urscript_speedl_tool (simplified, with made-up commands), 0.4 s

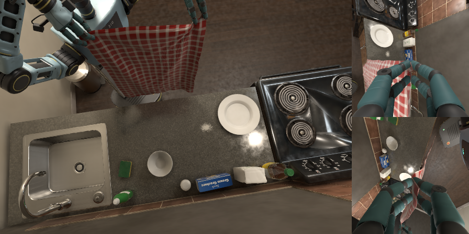R -305 585 396, 43 88 -21, -29 36 89, 0, tips 18 0 130, 19 10 132, -19 12 131, -19 -1 129. L 75 566 468, 39 65 -65, 4 -72 -69, 0, tips 18 5 132, 19 -6 132, -19 -6 132, -19 7 133. Camera 2153, -1 98 21, 100 1 0

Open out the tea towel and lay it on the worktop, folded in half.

right: speedl(in_tool([0.000, 0.000, 0.000, 0.00, 0.00, 0.00]), a=5)
right: rq_move(255)
right: set_thumb([0.000, 0.000, 0.000])
right: set_index([0.000, 0.000, 0.000])
right: set_middle([0.000, 0.000, 0.000])
right: set_ring([0.000, 0.000, 0.000])
left: speedl(in_tool([0.000, 0.000, 0.000, 0.00, 0.00, 0.00]), a=5)
left: rq_move(255)
left: set_thumb([0.000, 0.000, 0.000])
left: set_index([0.000, 0.000, 0.000])
left: set_middle([0.000, 0.000, 0.000])
left: set_ring([0.000, 0.000, 0.000])
